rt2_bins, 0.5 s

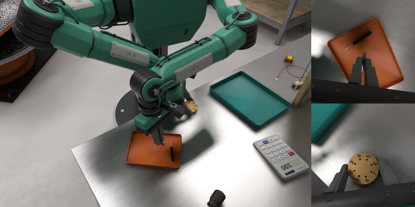R 455 -68 17, 28 48 -83, 86 -51 0, 60. L 573 -245 51, 18 10 -98, 43 -91 -1, 7. Camera 1005 -435 684, -65 27 -71, 39 92 0

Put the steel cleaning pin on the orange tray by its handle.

0 128 128 128 128 128 128 135 127 124 125 127 129 127 255
